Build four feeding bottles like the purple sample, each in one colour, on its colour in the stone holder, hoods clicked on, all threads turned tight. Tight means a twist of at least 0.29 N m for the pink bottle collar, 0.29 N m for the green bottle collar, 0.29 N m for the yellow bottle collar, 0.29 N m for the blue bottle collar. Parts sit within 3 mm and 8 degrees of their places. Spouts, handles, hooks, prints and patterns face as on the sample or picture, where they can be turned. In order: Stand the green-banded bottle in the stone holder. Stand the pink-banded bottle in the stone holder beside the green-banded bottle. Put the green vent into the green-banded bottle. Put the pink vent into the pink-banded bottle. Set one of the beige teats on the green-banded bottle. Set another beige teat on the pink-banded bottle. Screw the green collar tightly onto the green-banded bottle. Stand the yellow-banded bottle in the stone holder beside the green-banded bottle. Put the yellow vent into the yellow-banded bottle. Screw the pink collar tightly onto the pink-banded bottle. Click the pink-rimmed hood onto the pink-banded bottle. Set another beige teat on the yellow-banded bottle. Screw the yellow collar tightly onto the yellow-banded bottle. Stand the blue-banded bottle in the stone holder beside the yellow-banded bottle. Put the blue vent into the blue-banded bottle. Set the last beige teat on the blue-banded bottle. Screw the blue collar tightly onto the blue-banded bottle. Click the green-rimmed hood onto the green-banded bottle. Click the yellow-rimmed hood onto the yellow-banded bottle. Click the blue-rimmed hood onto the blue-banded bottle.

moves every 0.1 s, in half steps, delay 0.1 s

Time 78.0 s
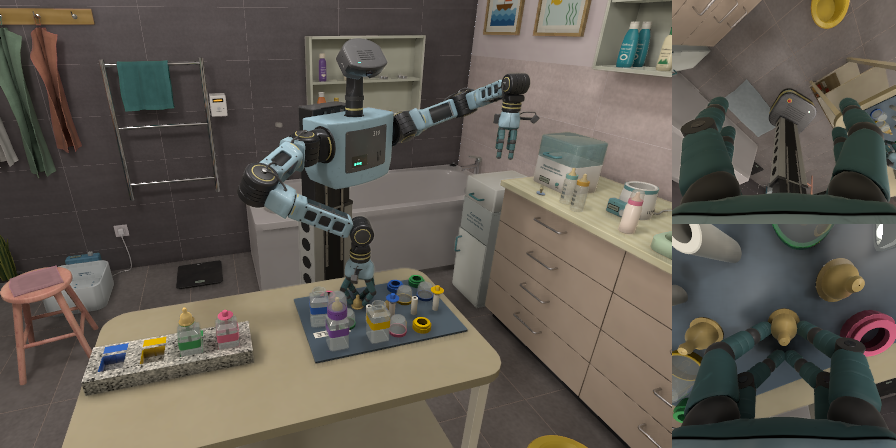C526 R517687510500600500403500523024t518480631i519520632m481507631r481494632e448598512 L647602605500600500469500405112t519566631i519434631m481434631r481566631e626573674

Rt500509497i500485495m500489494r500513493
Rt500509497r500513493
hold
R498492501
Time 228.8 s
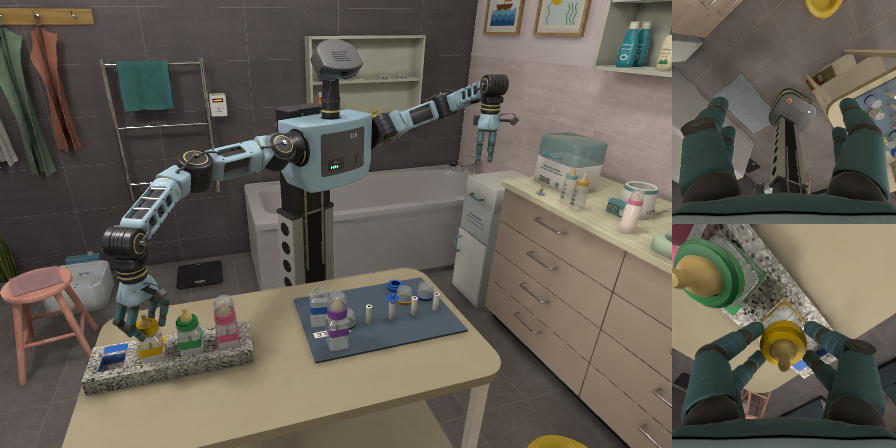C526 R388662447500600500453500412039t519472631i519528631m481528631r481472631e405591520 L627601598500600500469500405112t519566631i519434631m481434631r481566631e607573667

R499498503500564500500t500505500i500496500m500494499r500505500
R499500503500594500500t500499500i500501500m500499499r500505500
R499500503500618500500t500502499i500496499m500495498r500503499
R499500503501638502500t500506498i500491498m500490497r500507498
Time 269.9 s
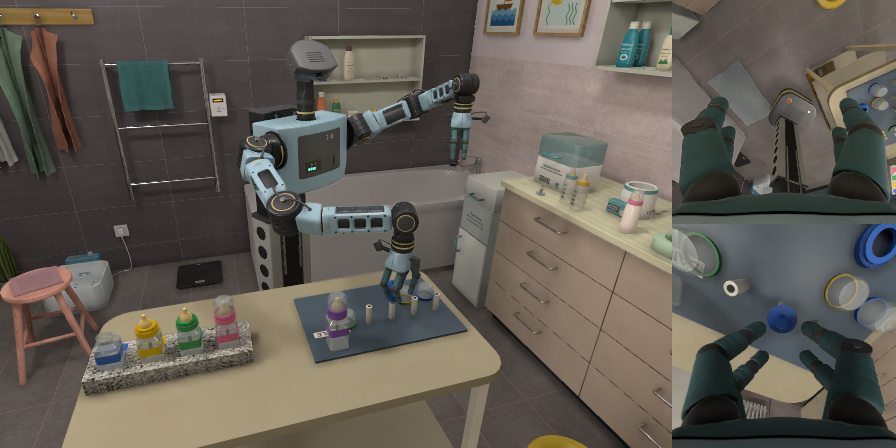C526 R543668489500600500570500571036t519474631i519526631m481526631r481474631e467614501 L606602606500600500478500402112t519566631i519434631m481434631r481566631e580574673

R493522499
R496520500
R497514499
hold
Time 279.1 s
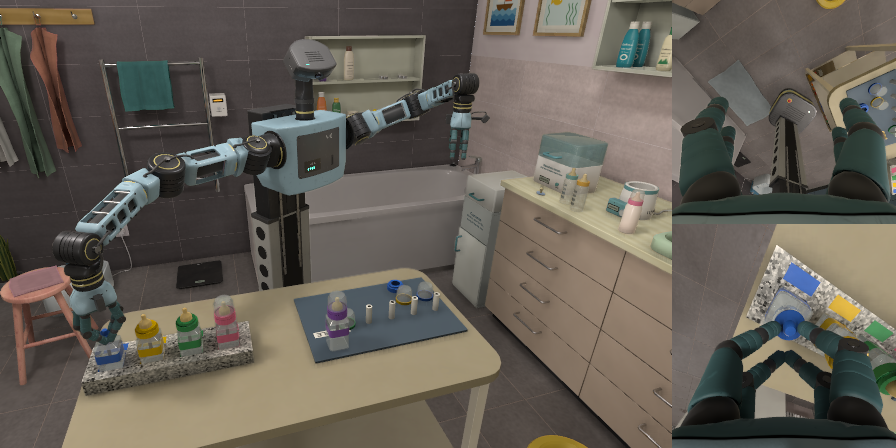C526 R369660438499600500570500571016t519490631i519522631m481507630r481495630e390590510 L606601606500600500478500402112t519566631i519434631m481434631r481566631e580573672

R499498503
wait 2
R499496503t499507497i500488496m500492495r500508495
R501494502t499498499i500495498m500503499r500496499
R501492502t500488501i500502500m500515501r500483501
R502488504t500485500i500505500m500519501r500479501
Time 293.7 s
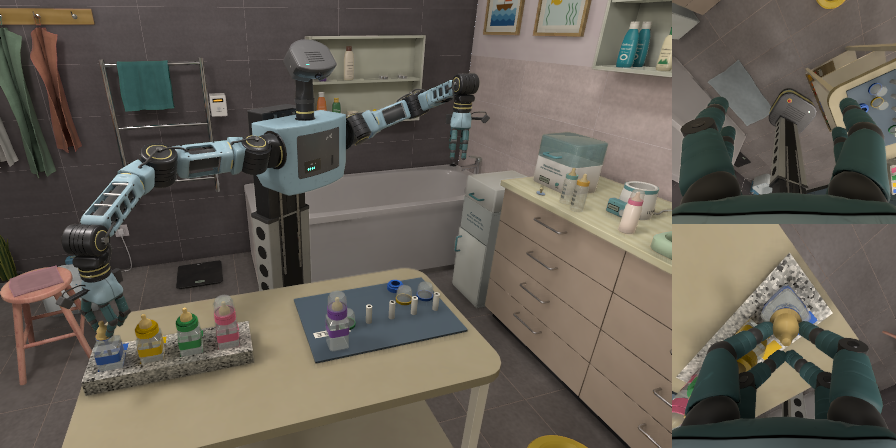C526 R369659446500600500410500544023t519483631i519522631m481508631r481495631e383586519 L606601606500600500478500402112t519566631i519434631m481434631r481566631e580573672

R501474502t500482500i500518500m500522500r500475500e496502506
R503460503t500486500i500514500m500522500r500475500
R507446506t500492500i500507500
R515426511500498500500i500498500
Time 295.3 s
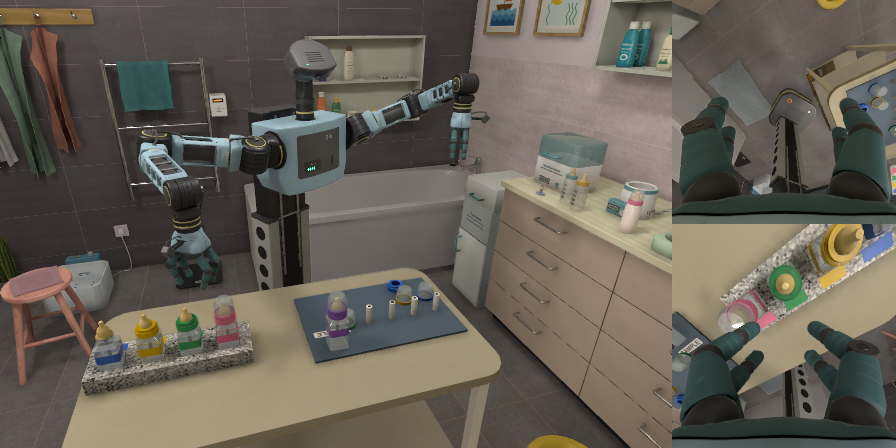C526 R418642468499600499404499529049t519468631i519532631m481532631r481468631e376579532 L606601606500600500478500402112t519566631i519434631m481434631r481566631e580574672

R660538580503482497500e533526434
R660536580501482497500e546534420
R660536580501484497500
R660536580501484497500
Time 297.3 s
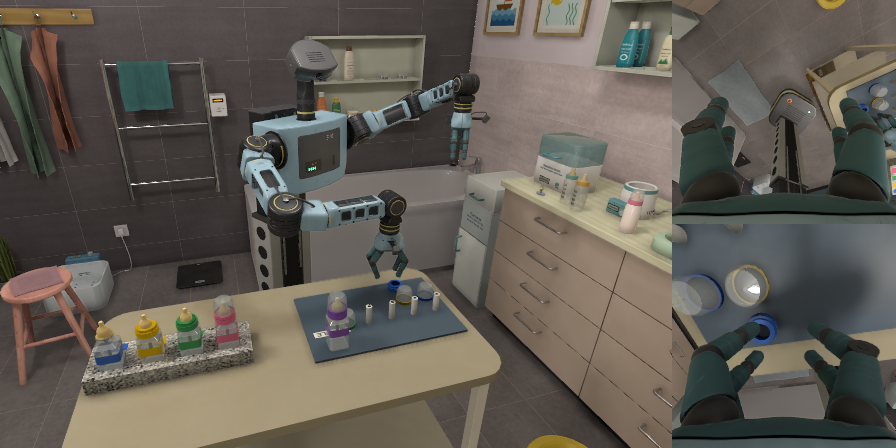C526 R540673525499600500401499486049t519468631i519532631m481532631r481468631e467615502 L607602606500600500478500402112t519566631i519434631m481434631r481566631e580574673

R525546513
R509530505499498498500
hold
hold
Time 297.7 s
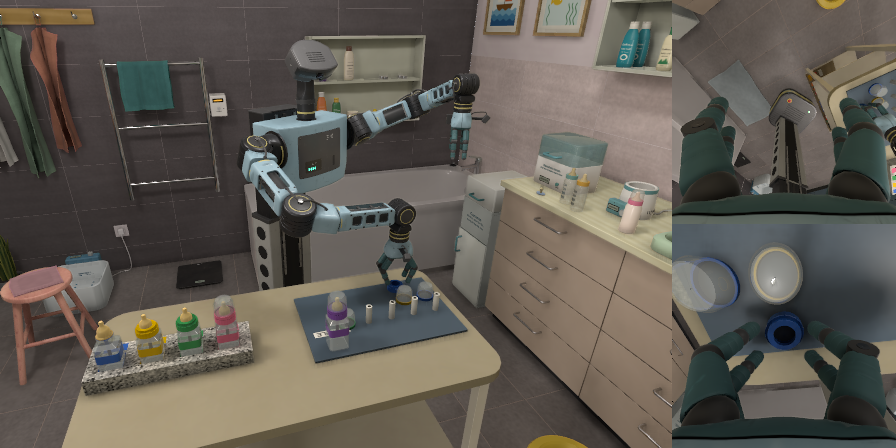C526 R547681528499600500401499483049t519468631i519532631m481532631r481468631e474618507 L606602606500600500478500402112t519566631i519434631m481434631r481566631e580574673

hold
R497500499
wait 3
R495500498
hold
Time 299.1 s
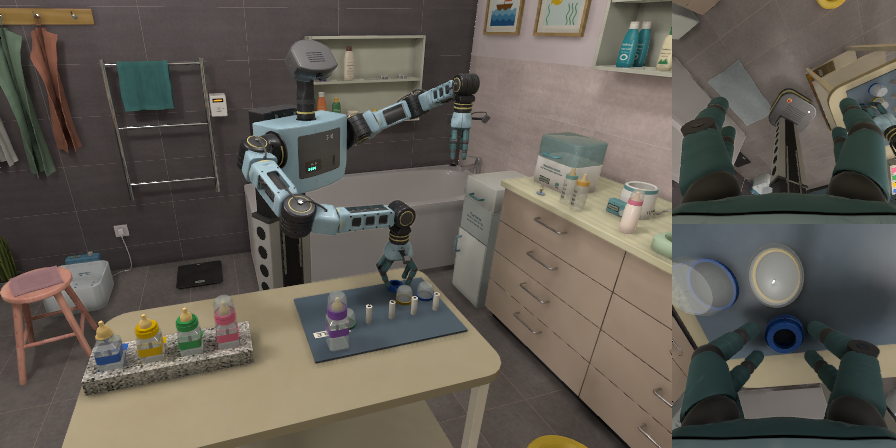C526 R547682528500600500401500483049t519468631i519532631m481532631r481468631e473619507 L606602606500600500478500402112t519566631i519434631m481434631r481566631e580574673

R494526502
R496530502
R496526502
R497520499
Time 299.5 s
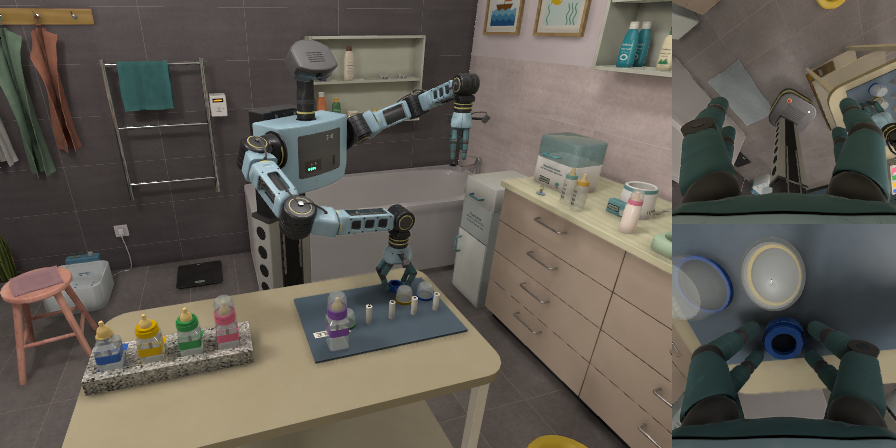C526 R546686528500600500401500483049t519468631i519532631m481532631r481468631e473620508 L606602606500600500478500402112t519566631i519434631m481434631r481566631e580574673

hold
hold
hold
R496500502t500505500i500495500m500495500r500505500
hold
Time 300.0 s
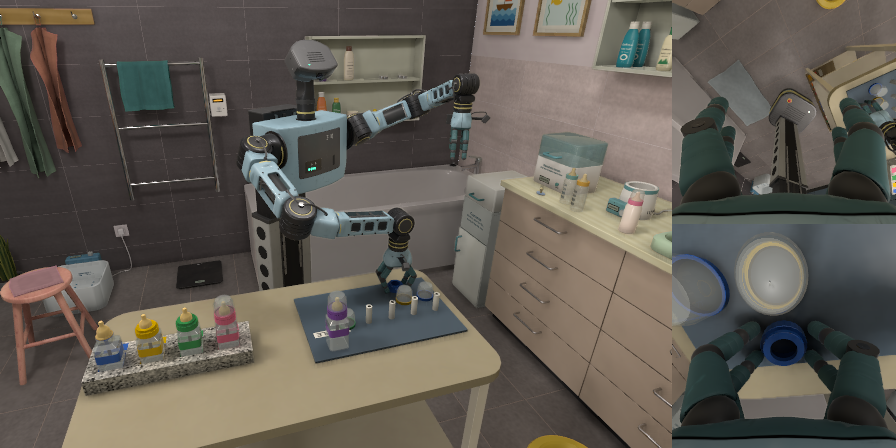C526 R546688528500600500401500483049t519468631i519532631m481532631r481468631e473621508 L606602606500600500478500402112t519566631i519434631m481434631r481566631e580574673

Rt500505500i500495500m500495500r500505500
Rt500505500i500495500m500495500r500505500
Rt500505500i500495500m500495500r500505500
Rt500505500i500495500m500495500r500505500
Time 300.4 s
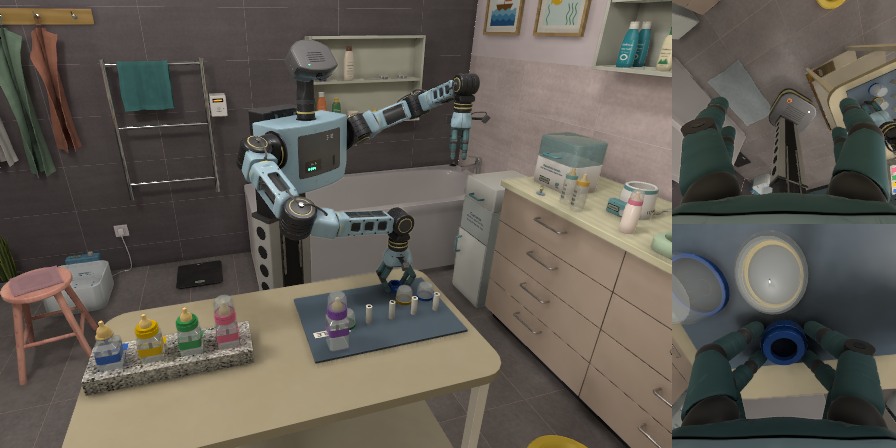C526 R546688528500600500401500483040t519472631i519528631m481527631r481473631e473621508 L606602606500600500478500402112t519566631i519434631m481434631r481566631e580574673

Rt500505500i500499500m500499500r500499500
Rt500503499i500496499m500496499r500504499
Rt500506498i500490497m500491497r500510497
Rt500509497i500485496m500486496r500515496
R497500499m500486496
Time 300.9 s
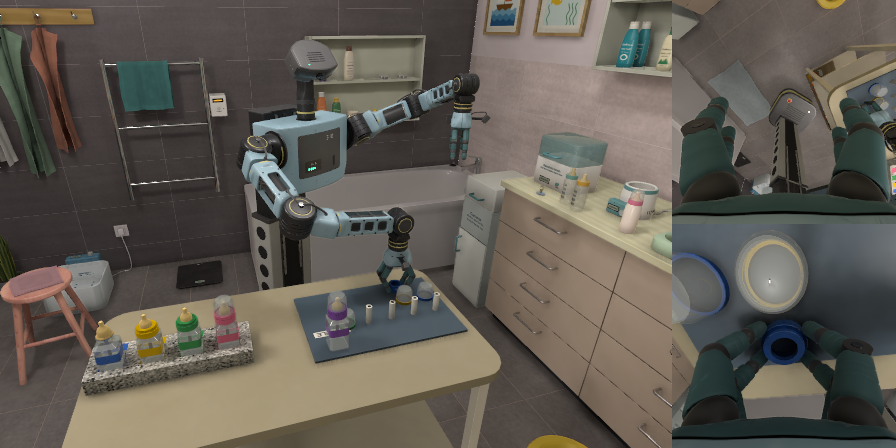C526 R546688528500600500401500483035t519475631i519526631m481525631r481475631e473621508 L606602606500600500478500402112t519566631i519434631m481434631r481566631e580574673

R497492499
R497482499
R495462498
R490442496
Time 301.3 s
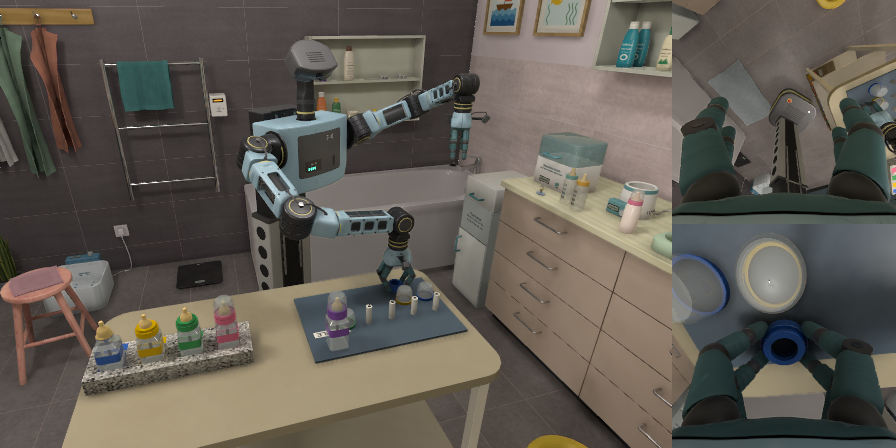C526 R546687528500600500401500483033t519476631i519525631m481524631r481476631e473620508 L606602606500600500478500402112t519566631i519434631m481434631r481566631e580574673

R476418490500498500500
R460402482500496500500
R430394467500490500500
R400396453500486500500
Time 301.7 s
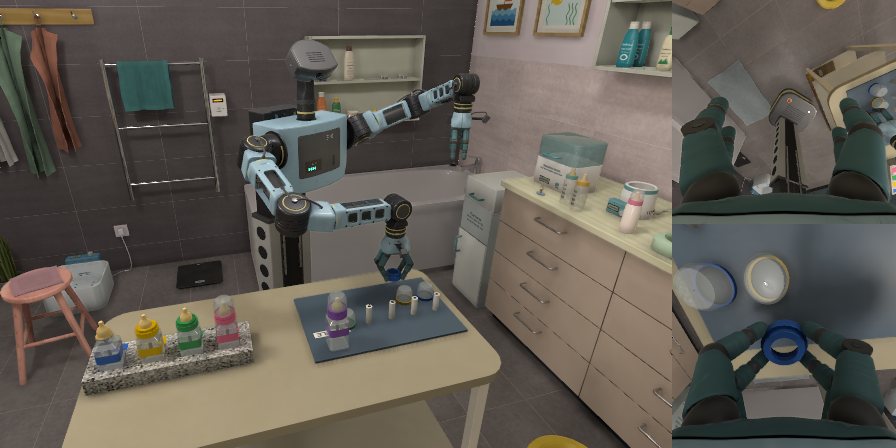C526 R543674526500600500402500482033t519476631i519525631m481524631r481476631e470616504 L606602606500600500478500402112t519566631i519434631m481434631r481566631e580574673

R371412437500484500500
R353430429501482502500
R340450424501480502500
R336460424502480504500
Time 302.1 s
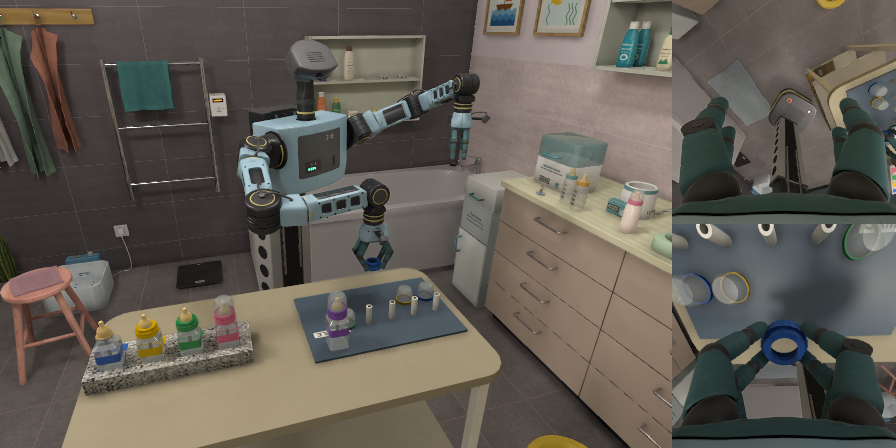C526 R524661517502600500404501474033t519476631i519525631m481524631r481476631e453610495 L606602606500600500478500402112t519566631i519434631m481434631r481566631e580574673

R335468422502480504500
R335468422501478502500
R335470422501478502500
R336470424501478502500
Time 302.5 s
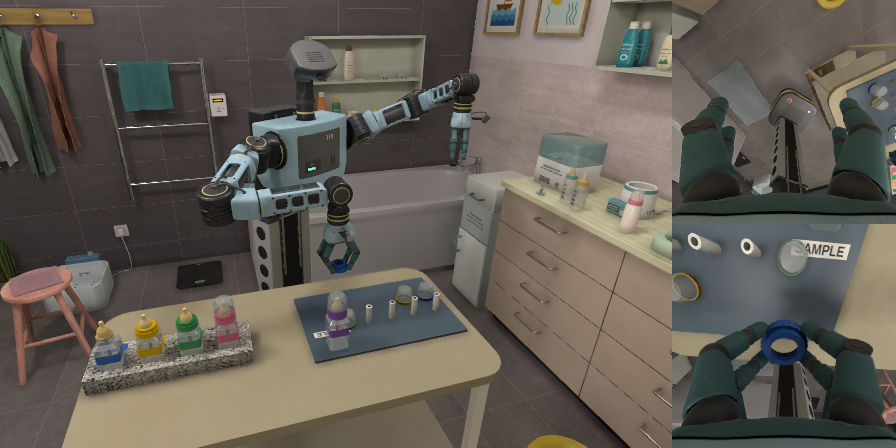C526 R498655505502600500407502463033t519476631i519525631m481524631r481476631e425604493 L606602606500600500478500402112t519566631i519434631m481434631r481566631e580574673

R336470424499480503500
R336470424499480503500
R335470422499480503500
R335470422501478502500
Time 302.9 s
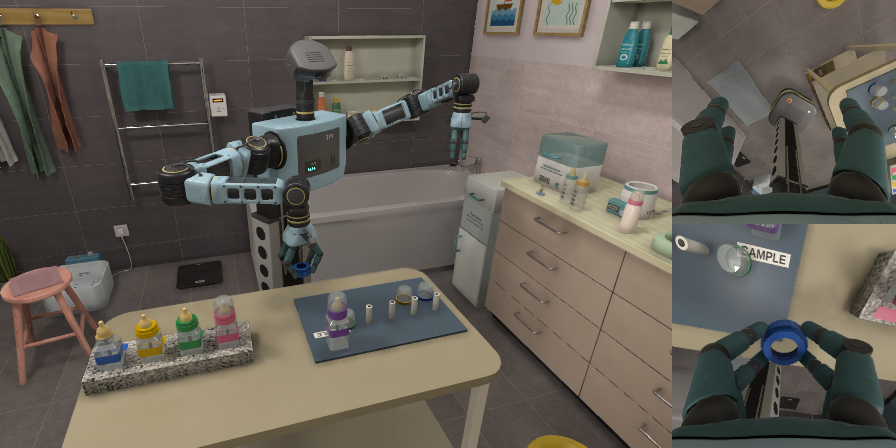C526 R473651493501600500412501453033t519476631i519525631m481524631r481476631e399594502 L606601606500600500478500402112t519566631i519434631m481434631r481566631e580574673

R335468422501478502500e407448600
R335468422501480502500e425460595
R336468424499480503500e441474586
R336468424499480503500
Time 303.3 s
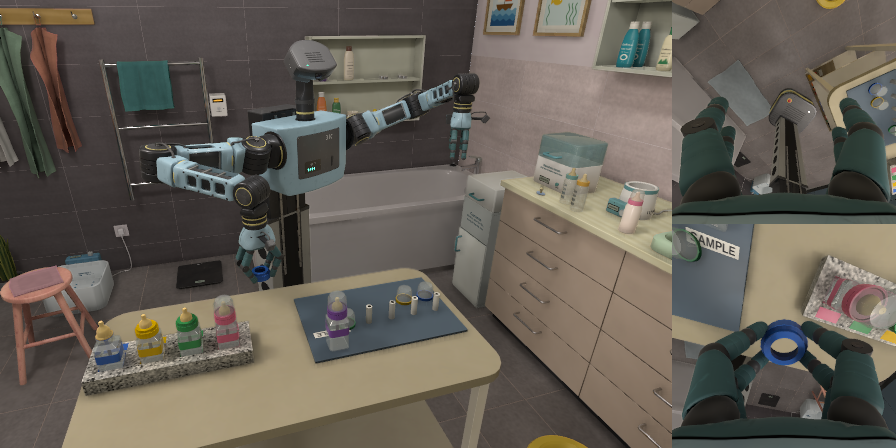C526 R447646480501600501418501443033t519476631i519525631m481524631r481476631e383585518 L606601606500600500478500402112t519566631i519434631m481434631r481566631e580574672

R336470424499480503500
R336470424499480503500
R336470424498480501500
R336470424498478501500
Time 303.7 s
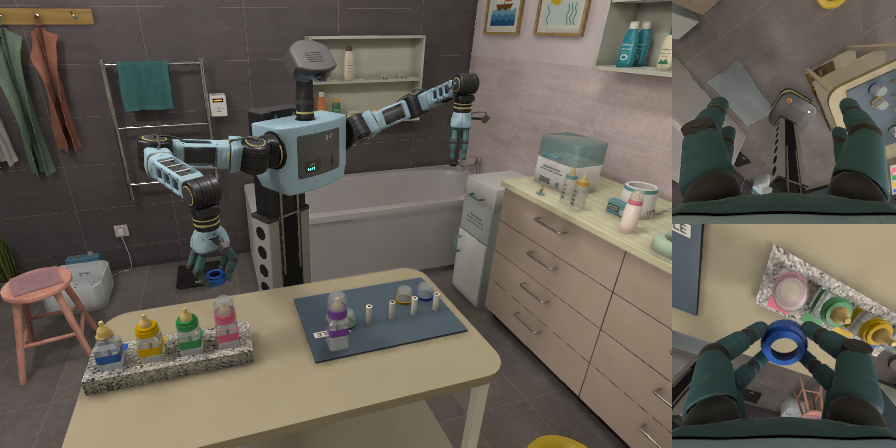C526 R422641468501600501425501434033t519476631i519525631m481524631r481476631e377581529 L606601606500600500478500402112t519566631i519434631m481434631r481566631e580574672

R335468422498478501500e499506498
R336470424499478503500
R335474422499480503500
R338484425499480503500
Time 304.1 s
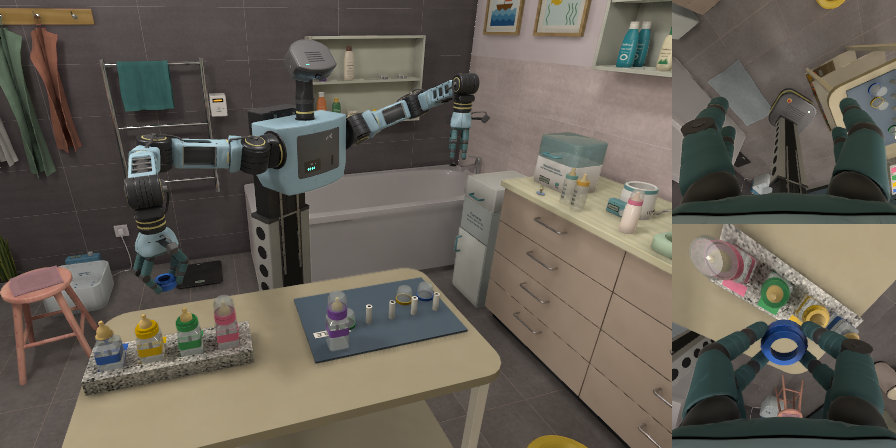C526 R396637456501600500433501426033t519476631i519525631m481524631r481476631e376581530 L606601606500600500478500402112t519566631i519434631m481434631r481566631e580573672

R349504429499482503500
R365528437499482503500
R396552453499486503500
R426568468
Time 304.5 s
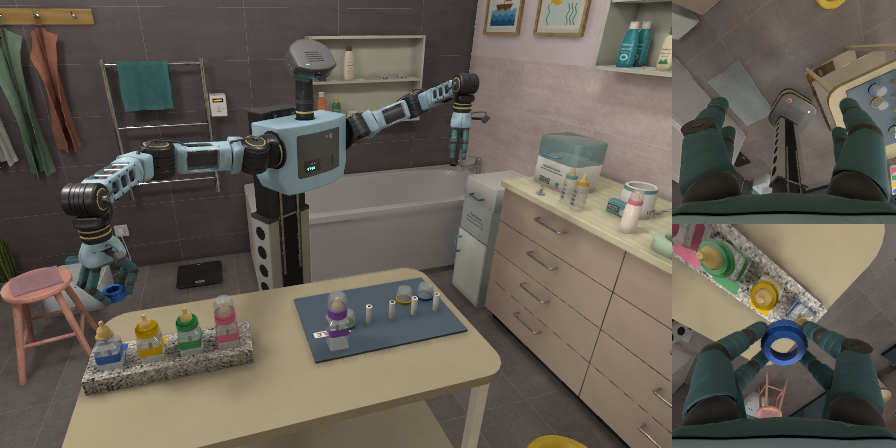C526 R373638445502600501441502419033t519476631i519525631m481524631r481476631e381583521 L606601606500600500478500402112t519566631i519434631m481434631r481566631e580573672

R456564484
R478550494
R491530499
R498514501499498503500
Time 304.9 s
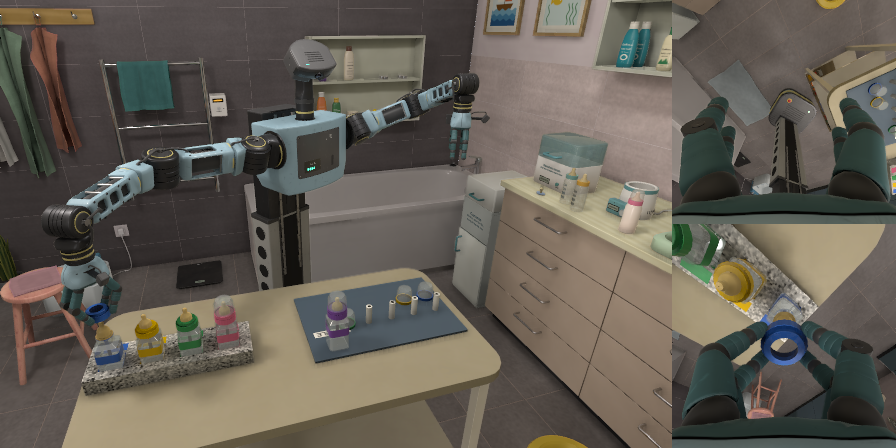C526 R366647441501600501443501418033t519476631i519525631m481524631r481476631e385587515 L606601606500600500478500402112t519566631i519434631m481434631r481566631e580573672

hold
hold
hold
hold
R499498503
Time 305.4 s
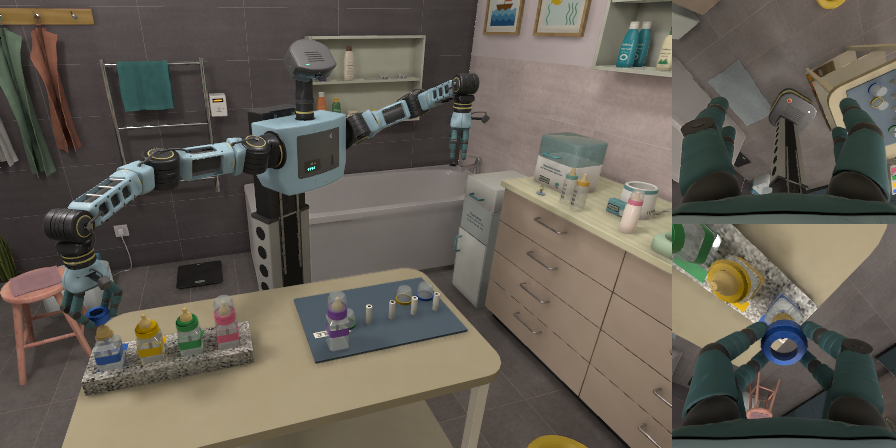C526 R366649441500600501444501417033t519476631i519525631m481524631r481476631e386587515 L606601606500600500478500402112t519566631i519434631m481434631r481566631e580573672

hold
R500502504498486501500
R500506506498476501500
R501514508498476501500
R502524506
R500536504
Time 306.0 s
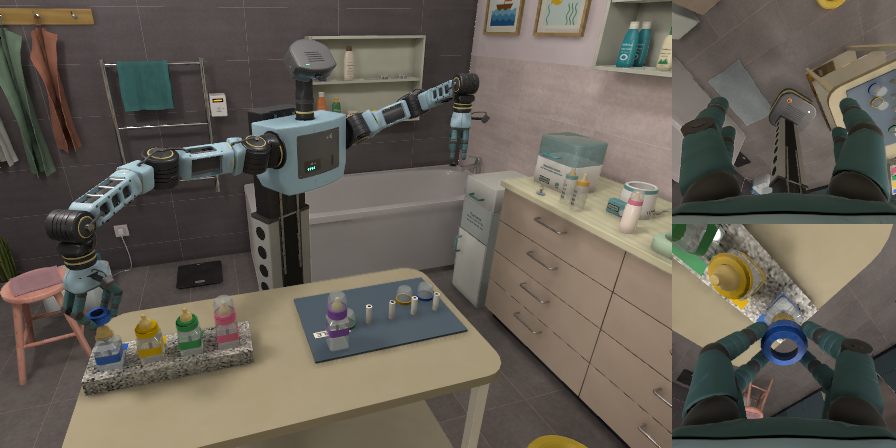C526 R366650442500600500451500413033t519476631i519525631m481524631r481476631e385587515 L606601606500600500478500402112t519566631i519434631m481434631r481566631e580573672

R499548503
R499548503500498500500
R499544503
R499532503
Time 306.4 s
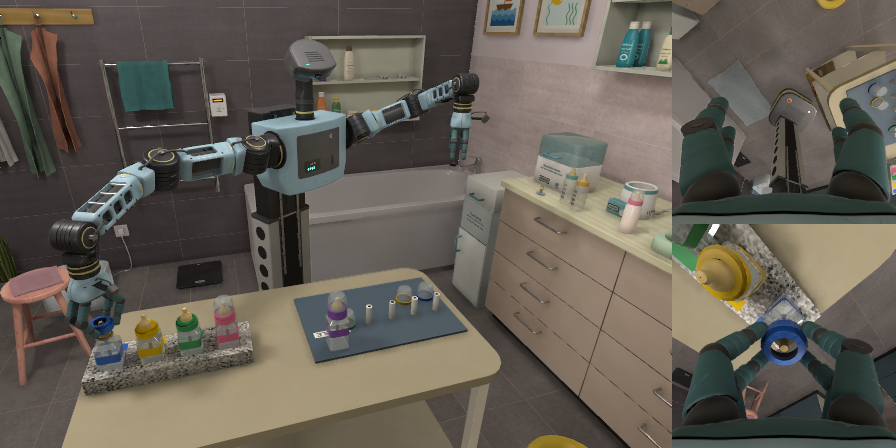C526 R366657442500600500454500411033t519476631i519525631m481524631r481476631e386588515 L606601606500600500478500402112t519566631i519434631m481434631r481566631e580573672

R502522504500502500500
R502512504500516500500
R501506502500532500500
R500506500500560500500
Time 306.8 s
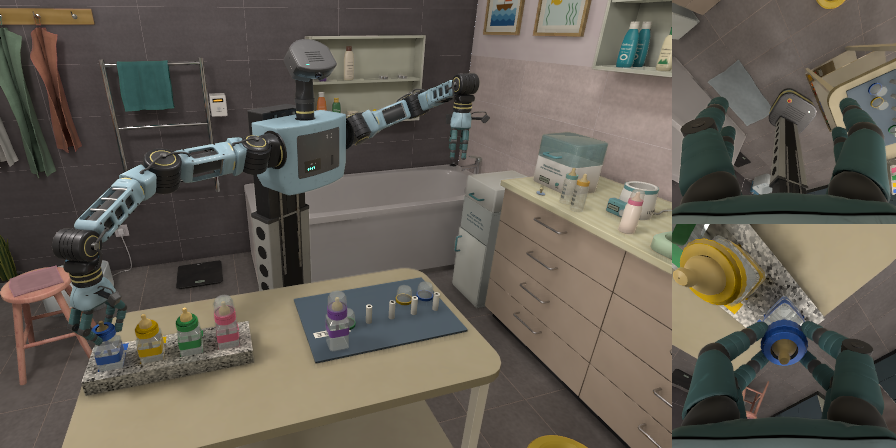C526 R366660442500600500453500412033t519476630i519525631m481524631r481476631e386589514 L606601606500600500478500402112t519566631i519434631m481434631r481566631e580573672

R499506498500586500500e499506503
R500506500500616500500
R498506501500636500500
R498508501500650500500
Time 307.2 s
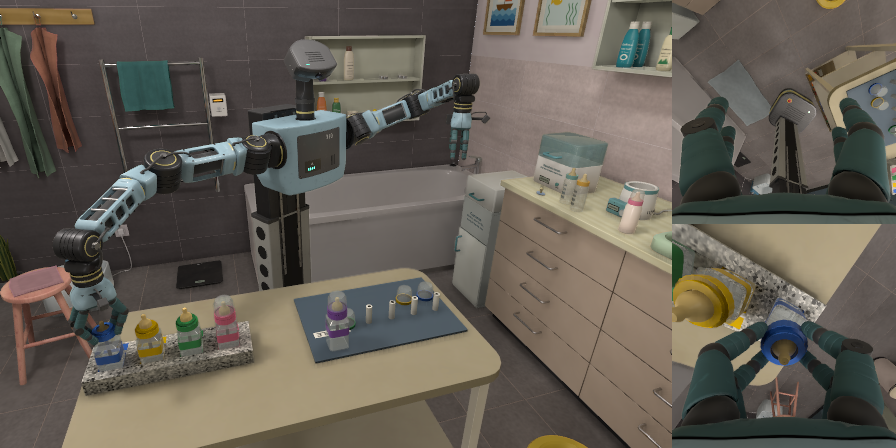C526 R366660442500600499422500437033t519476630i519525631m481524631r481476631e386589514 L606602606500600500478500402112t519566631i519434631m481434631r481566631e580574672

R498508501500656500500
R498508501502660499500
R498508501502660499500
R498508501502660499500
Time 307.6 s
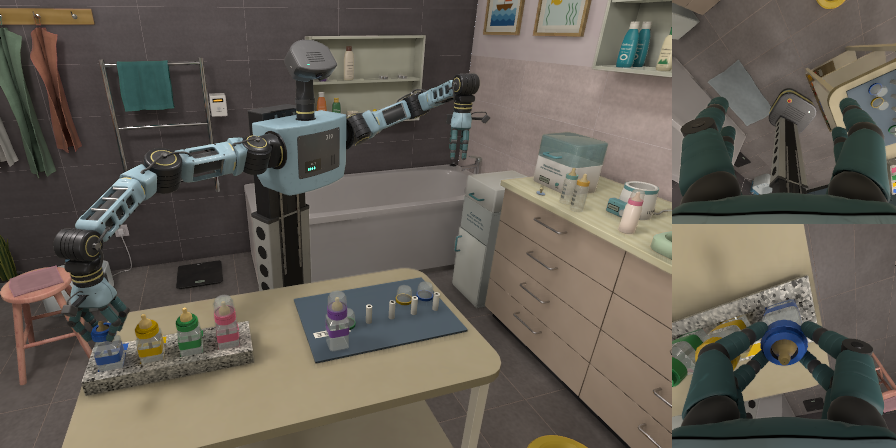C526 R366661442500600499401500514033t519476630i519525631m481524631r481476631e386589514 L606602606500600500478500402112t519566631i519434631m481434631r481566631e580574672

R498508501502660499500
R498508501502660499500
R498508501502660499500e501506497
R500508500500660500500
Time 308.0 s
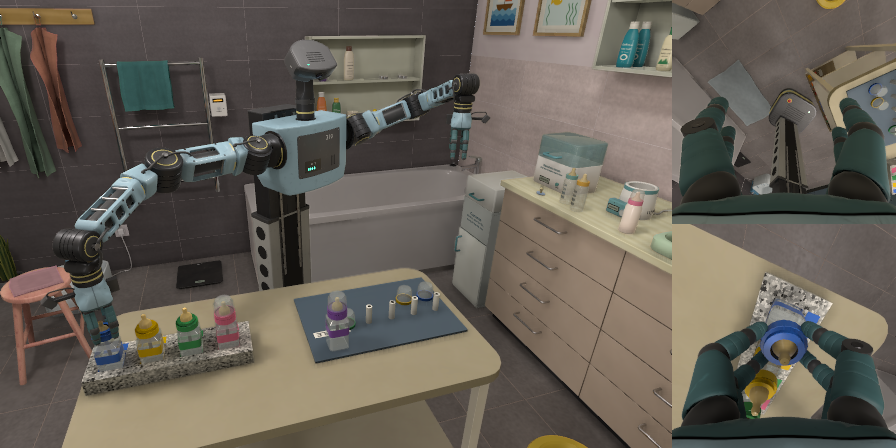C526 R366661442500600500447500585033t519476630i519525631m481524631r481476631e387588513 L606602606500600500478500402112t519566631i519434631m481434631r481566631e580574672

R500510500500660500500
R500510500500658500500
R501510502501658497500t500506499i501487496m501487496r501513496
R500510500501660497500
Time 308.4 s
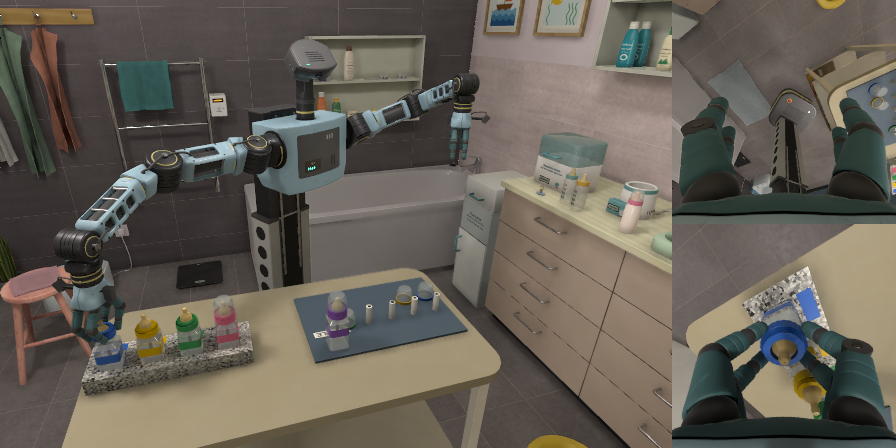C526 R366661442499600500529500596033t519476630i519525631m481524631r481475631e387589513 L606602606500600500478500402112t519566631i519434631m481434631r481566631e580573672

R498510501499660498500
R498510501500660500500
R498510501500660500500t499507499i501488498m501488497r501514497
R498510501499660498500e499502498
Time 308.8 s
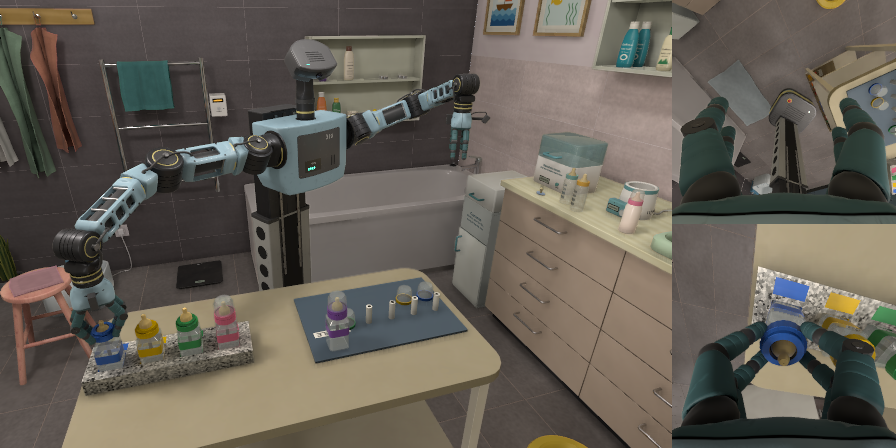C526 R366661442500600500592500540033t519475630i519524630m481523630r481475631e387588513 L606602606500600500478500402112t519566631i519434631m481434631r481566631e580573672

R498510501499660498500e497506499
R498510501499660498500
R499504503500658500500
R499504503500648500500
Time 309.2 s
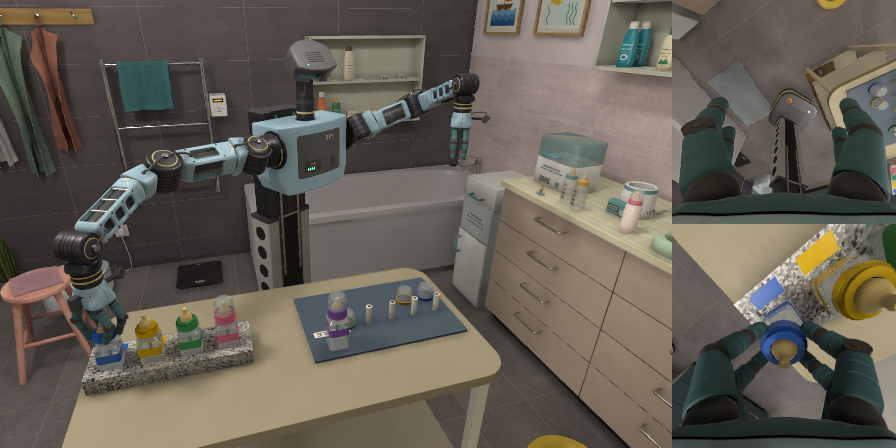C526 R366661442500600500590500456033t518476631i519525631m481524631r481475631e387588513 L606601606500600500478500402112t519566631i519434631m481434631r481566631e580574672

R499506503500636500500
R499506503500612500500
R499504503500588500500
R498504501500556500500
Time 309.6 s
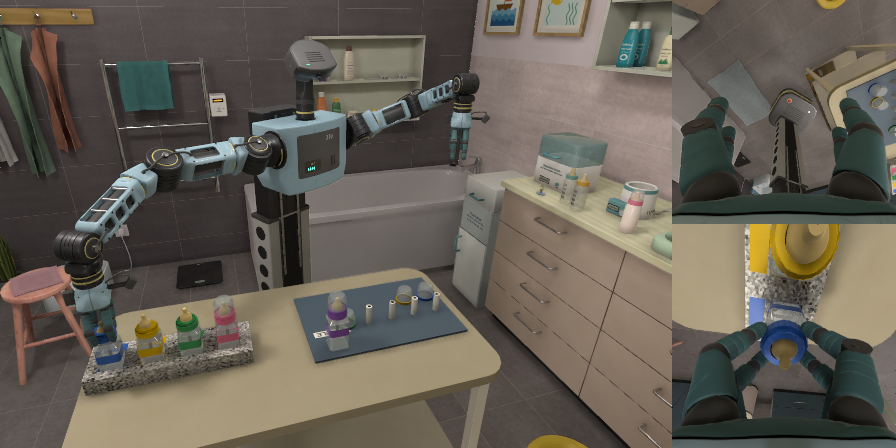C526 R366662442500600500535500406033t518476631i519525631m481524631r481476631e387588513 L606601606500600500478500402112t519566631i519434631m481434631r481566631e580574672

hold
hold
hold
hold
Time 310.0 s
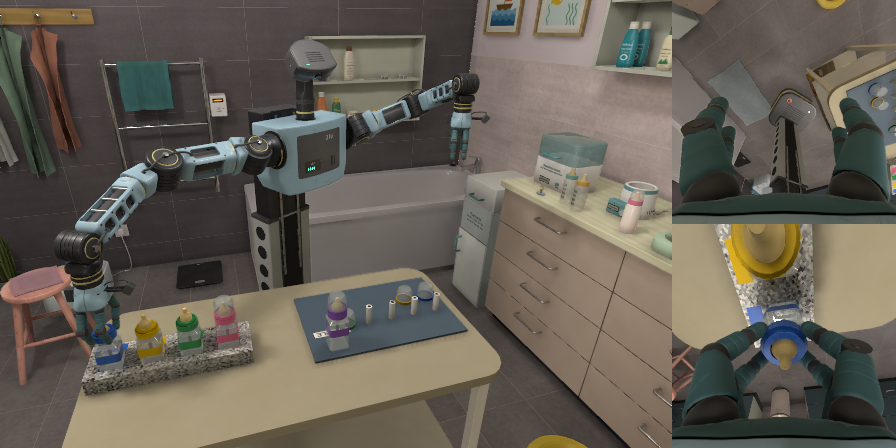C526 R366662442500600500512500401033t518476631i519525631m481524631r481476631e387587513 L606602606500600500478500402112t519566631i519434631m481434631r481566631e580574672

hold
R499504503500496500500t500504499i500493498m500493498r500507498
R499502503500492500500t500499500i500499500m500501500r500499500
R499502503500484500500t500498500i500502500m500502500r500498500
R498500501502472499500t500496500i500504500m500504500r500496500
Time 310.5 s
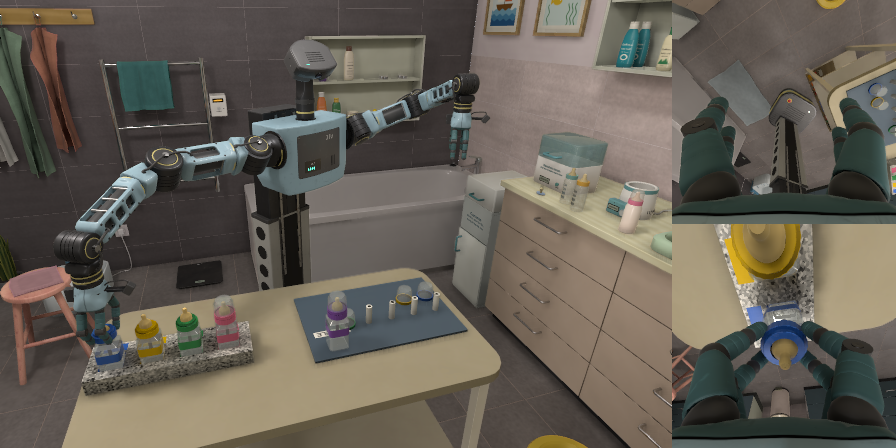C526 R366662442500600499513499401034t519475631i519526631m481525631r481475631e387587513 L606601606500600500478500402112t519566631i519434631m481434631r481566631e580574672

R498498501502446499500t500493500i500507500m500507500r500493500
R501496502500418500500t500493500i500507500m500508500
R501496502499388498500t500496500i500504500m500505500r500496500
R502496504499366498500i500501500
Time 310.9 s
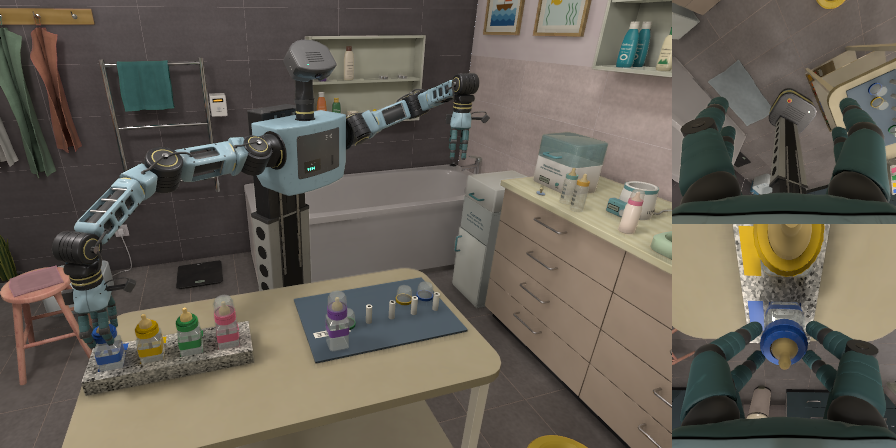C526 R366662442500600500536500407047t519469631i519532631m481531631r481469631e387588513 L606601606500600500478500402112t519566631i519434631m481434631r481566631e580574672

R499498503500352500500
R499498503500346500500e498508501
R499498503500344500500
R501498502500344500500
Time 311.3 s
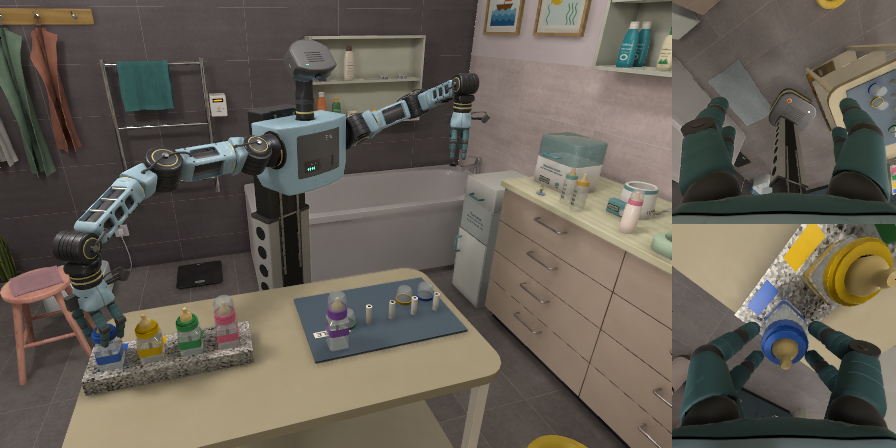C526 R366662442500600500590500457049t519468631i519533631m481533631r481468631e387588513 L606601606500600500478500402112t519566631i519434631m481434631r481566631e580574672

R501498502500344500500
R501498502500344500500
R501498502500344500500
R499498503500344500500
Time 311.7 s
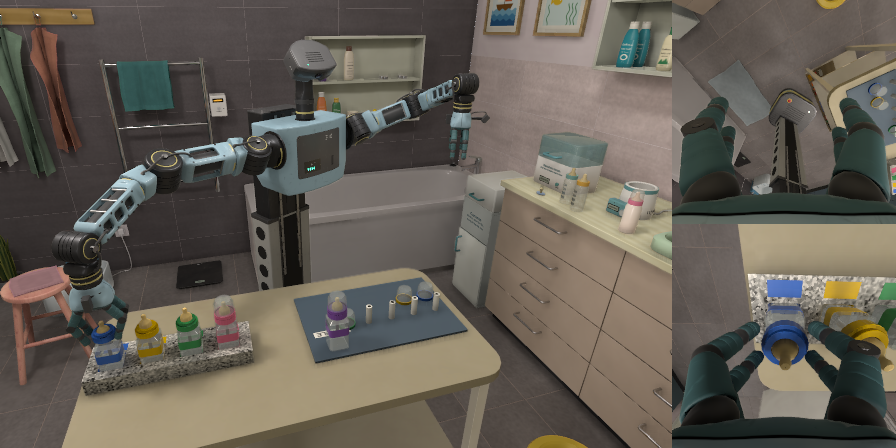C526 R366661442500600501592499539049t519468631i519533631m481533631r481468631e387589513 L606601606500600500478500402112t519566631i519434631m481434631r481566631e580574672

R499498503500344500500
R499498503500344500500
R500498504500344500500e495502504
R500498504500344500500
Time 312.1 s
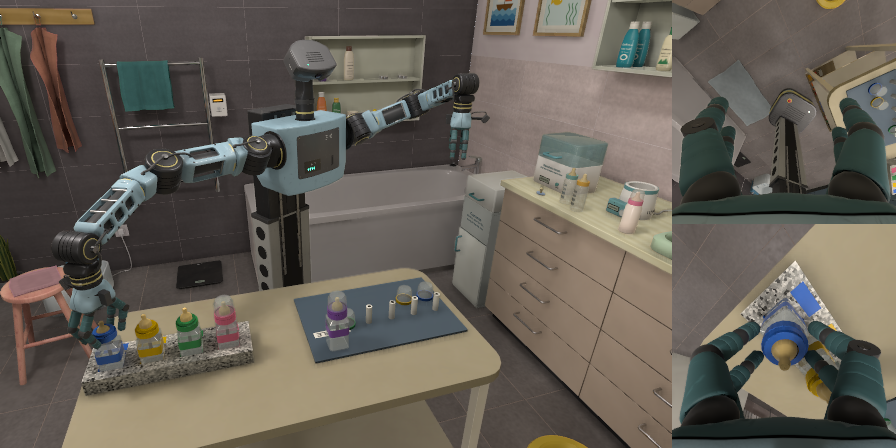C526 R366661442500600501531499595049t519468631i519533631m481533631r481468631e387589513 L606601606500600500478500402112t519566631i519434631m481434631r481566631e580574672

R501498502499344498500
R499500503499342498500
R499500503499342498500
R499498503500344500500
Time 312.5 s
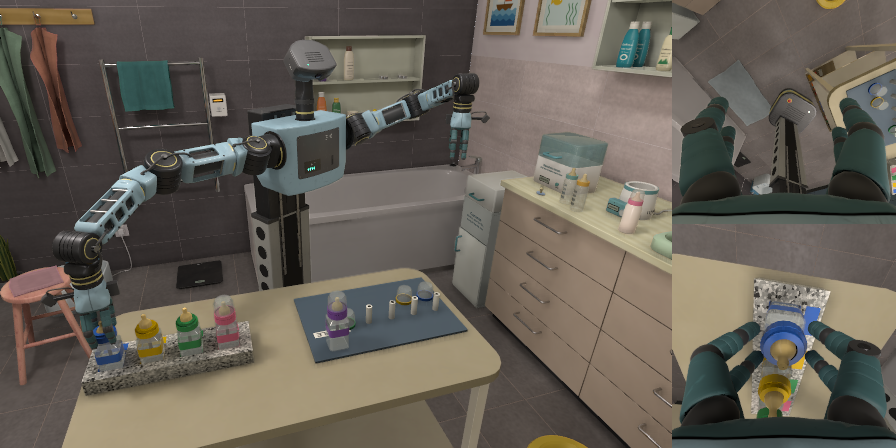C526 R366661442500600501449499586049t519468631i519533631m481533631r481468631e387589513 L606601606500600500478500402112t519566631i519434631m481434631r481566631e580574672

R501498502498344501500
R501498502498344501500e493504505
R499498503500344500500
R499498503500344500500
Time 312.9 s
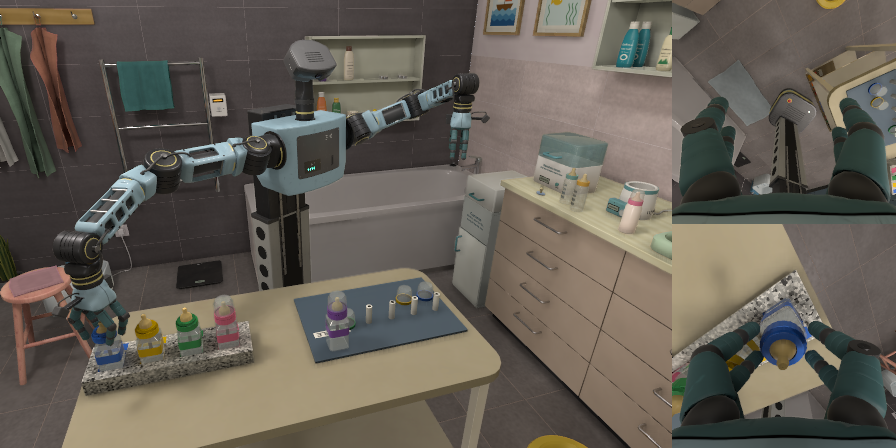C526 R366662442499600500402499518049t519468631i519533631m481533631r481468631e387589514 L606601606500600500478500402112t519566631i519434631m481434631r481566631e580574672

R499498503500350500500
R501498502500360500500
R501498502500382500500
R501498502500408500500
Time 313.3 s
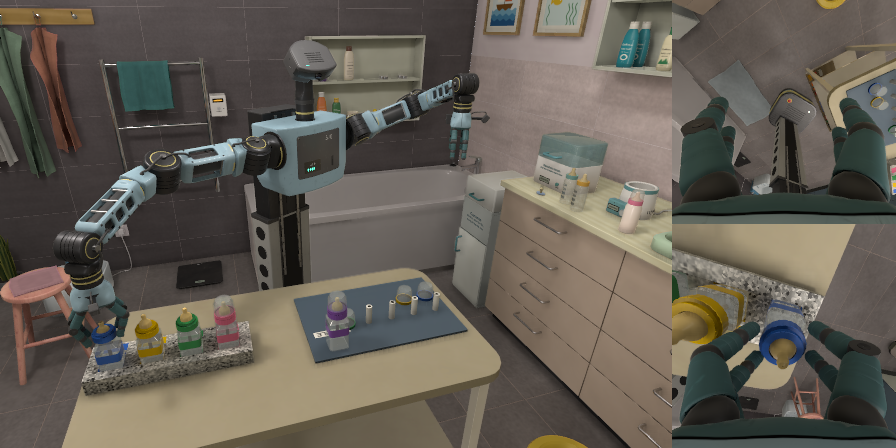C526 R366662442499600499420499440049t519468631i519533631m481533631r481468631e386589514 L606601606500600500478500402112t519566631i519434631m481434631r481566631e580574672

R500498504500442500500
hold
R499498503500488500500
hold
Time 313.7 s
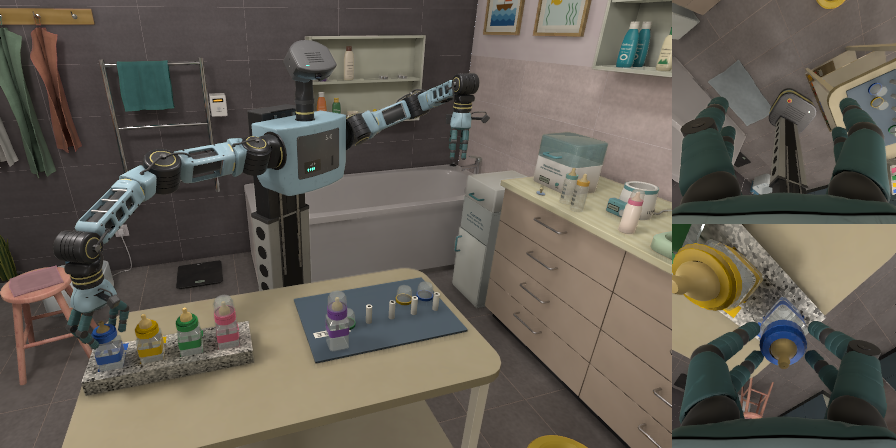C526 R366662442500600499450499413049t519468631i519533631m481533631r481468631e386589514 L606601606500600500478500402112t519566631i519434631m481434631r481566631e580574672

hold
hold
R502500504500504500500t500505500i500495500m500495500r500505500
R502502504500508500500
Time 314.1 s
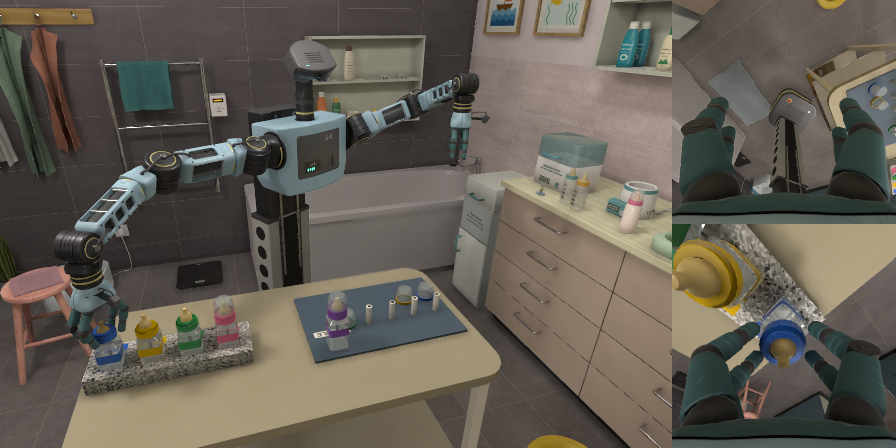C526 R366662442500600499452499412049t519468631i519533631m481533631r481468631e386589514 L606601606500600500478500402112t519566631i519434631m481434631r481566631e580574672

R500502504500514500500t500505500i500495500
R499500503500524500500t500505500i500495500m500496500r500505500
R499500503499542498500t500505500i500495500m500496500r500505500
R501498502499566498500t500505500i500495500m500496500r500505500
